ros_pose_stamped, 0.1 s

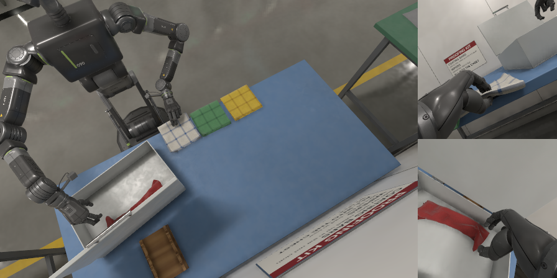R 668 -261 1033, -3 14 -99, 98 19 0, 48, tips 15 16 124, 23 78 125, 6 78 125, -10 40 66, -21 39 59. L 385 210 864, 69 -17 -70, -71 0 -70, 2, tips 16 -41 122, 23 -57 125, 6 -59 124, -10 -40 62, -21 -39 56. Base. Camera 1014 163 2019, -36 13 -92, 49 87 -6
right_pose: {position: {x: 0.6684, y: -0.2608, z: 1.0326}, orientation: {x: -0.634, y: -0.770, z: -0.043, w: 0.055}}
right_gripper: {position: 0.0475}
right_thumb: {thumb_x: 0.0147, thumb_y: 0.0156, thumb_z: 0.1240}
right_index: {index_x: 0.0234, index_y: 0.0780, index_z: 0.1251}
right_middle: {middle_x: 0.0064, middle_y: 0.0783, middle_z: 0.1251}
right_ring: {ring_x: -0.0099, ring_y: 0.0403, ring_z: 0.0657}
right_little: {little_x: -0.0213, little_y: 0.0392, little_z: 0.0594}
left_pose: {position: {x: 0.3848, y: 0.2103, z: 0.8636}, orientation: {x: -0.628, y: 0.675, z: -0.325, w: 0.211}}
left_gripper: {position: 0.0019}
left_thumb: {thumb_x: 0.0157, thumb_y: -0.0408, thumb_z: 0.1221}
left_index: {index_x: 0.0229, index_y: -0.0568, index_z: 0.1246}
left_middle: {middle_x: 0.0058, middle_y: -0.0586, middle_z: 0.1239}
left_ring: {ring_x: -0.0102, ring_y: -0.0402, ring_z: 0.0622}
left_little: {little_x: -0.0214, little_y: -0.0392, little_z: 0.0563}
base: {forward: 0.0000, left: 0.0000, turn_left: 0.000}

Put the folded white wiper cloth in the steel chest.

right_pose: {position: {x: 0.6687, y: -0.2609, z: 1.0325}, orientation: {x: -0.634, y: -0.770, z: -0.043, w: 0.055}}
right_gripper: {position: 0.0480}
right_thumb: {thumb_x: 0.0148, thumb_y: 0.0162, thumb_z: 0.1240}
right_index: {index_x: 0.0234, index_y: 0.0781, index_z: 0.1251}
right_middle: {middle_x: 0.0063, middle_y: 0.0782, middle_z: 0.1251}
right_ring: {ring_x: -0.0099, ring_y: 0.0404, ring_z: 0.0650}
right_little: {little_x: -0.0207, little_y: 0.0393, little_z: 0.0594}
left_pose: {position: {x: 0.3836, y: 0.2099, z: 0.8647}, orientation: {x: -0.628, y: 0.675, z: -0.325, w: 0.211}}
left_gripper: {position: 0.0000}
left_thumb: {thumb_x: 0.0158, thumb_y: -0.0438, thumb_z: 0.1211}
left_index: {index_x: 0.0229, index_y: -0.0538, index_z: 0.1236}
left_middle: {middle_x: 0.0055, middle_y: -0.0565, middle_z: 0.1231}
left_ring: {ring_x: -0.0103, ring_y: -0.0410, ring_z: 0.0610}
left_little: {little_x: -0.0212, little_y: -0.0402, little_z: 0.0550}
base: {forward: -0.0001, left: 0.0002, turn_left: 0.000}
